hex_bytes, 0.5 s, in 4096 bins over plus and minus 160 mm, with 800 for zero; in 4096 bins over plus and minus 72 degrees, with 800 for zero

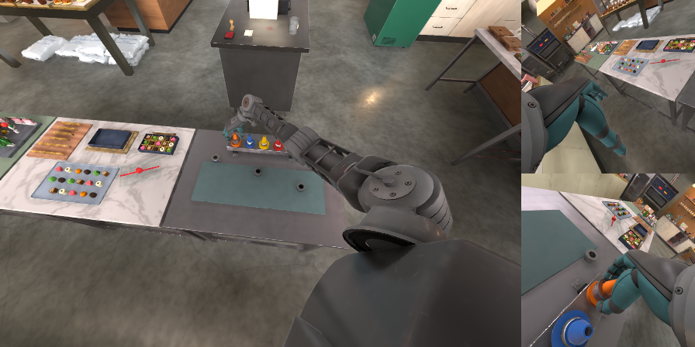R -137 733 609, 0 100 0, -99 0 -15, 48, tips 15 15 124, 23 78 126, 7 78 125, -10 40 66. L -487 382 -119, 0 100 0, 86 0 -50, 96, tips 15 12 123, 21 -106 124, 4 -106 125, -13 -107 122. Base. Head -60 62. Camera 819, 0 88 47, 100 0 0

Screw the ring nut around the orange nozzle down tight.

7FF8018058008008069AB8098478008017C18008007B3800800800800800800800800800800000800800800800800800800800800800800800800800800800800
